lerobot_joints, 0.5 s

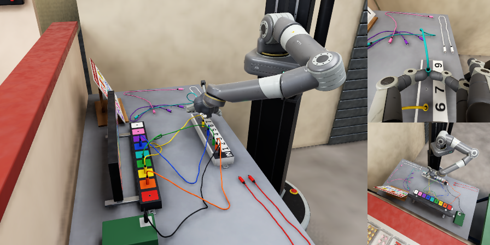R joints -46 95 -59 130 46 50 156, 233 -266 891, -56 -56 -61, -71 71 0, 4, tips 0 -15 159, 30 100 174, 0 12 161, -30 95 177. Torso joints 879. Base. Camera 1370 367 1535, -74 -47 -48, -53 85 -1
{"j1.pos": -46.3, "j2.pos": 95.2, "j3.pos": -58.5, "j4.pos": 129.9, "j5.pos": 46.3, "j6.pos": 49.9, "j7.pos": 156.1, "grip.pos": 3, "thumb_x.pos": 0.0, "thumb_y.pos": -15.5, "thumb_z.pos": 159.1, "index_x.pos": 30.3, "index_y.pos": 100.2, "index_z.pos": 174.4, "middle_x.pos": 0.0, "middle_y.pos": 11.7, "middle_z.pos": 160.5, "ring_x.pos": -30.3, "ring_y.pos": 94.8, "ring_z.pos": 176.7, "t1.pos": 878.8, "forward.pos": 0.0, "left.pos": 0.0, "turn_left.pos": 0.0}

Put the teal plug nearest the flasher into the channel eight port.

{"j1.pos": -46.4, "j2.pos": 96.0, "j3.pos": -58.3, "j4.pos": 129.6, "j5.pos": 47.7, "j6.pos": 50.3, "j7.pos": 155.1, "grip.pos": 0, "thumb_x.pos": 0.0, "thumb_y.pos": 4.6, "thumb_z.pos": 145.2, "index_x.pos": 30.3, "index_y.pos": 99.6, "index_z.pos": 174.5, "middle_x.pos": 0.0, "middle_y.pos": -18.6, "middle_z.pos": 137.6, "ring_x.pos": -30.3, "ring_y.pos": 94.8, "ring_z.pos": 176.7, "t1.pos": 878.9, "forward.pos": 0.0, "left.pos": -0.1, "turn_left.pos": 0.0}
